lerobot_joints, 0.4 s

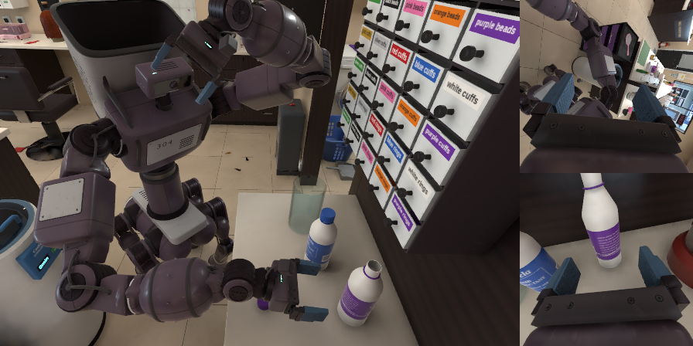R joints 76 43 -41 87 -135 20 15, 864 -39 102, 72 67 -15, 68 -73 1, 94. L joints 136 51 -50 104 -56 68 68, 495 -89 478, -8 -73 -68, -44 -58 68, 94. Torso joints 125. Camera 983 -356 663, -55 57 -61, 71 71 3
{"right_j1.pos": 76.4, "right_j2.pos": 42.8, "right_j3.pos": -40.7, "right_j4.pos": 87.3, "right_j5.pos": -134.9, "right_j6.pos": 20.2, "right_j7.pos": 15.5, "right_grip.pos": 100, "left_j1.pos": 135.7, "left_j2.pos": 51.3, "left_j3.pos": -50.3, "left_j4.pos": 104.2, "left_j5.pos": -56.5, "left_j6.pos": 68.4, "left_j7.pos": 68.4, "left_grip.pos": 100, "t1.pos": 125.5}

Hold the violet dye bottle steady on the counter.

{"right_j1.pos": 85.6, "right_j2.pos": 36.2, "right_j3.pos": -48.7, "right_j4.pos": 71.4, "right_j5.pos": -127.2, "right_j6.pos": 13.5, "right_j7.pos": 9.8, "right_grip.pos": 100, "left_j1.pos": 135.7, "left_j2.pos": 51.2, "left_j3.pos": -50.3, "left_j4.pos": 104.2, "left_j5.pos": -56.5, "left_j6.pos": 68.4, "left_j7.pos": 68.5, "left_grip.pos": 100, "t1.pos": 125.4}
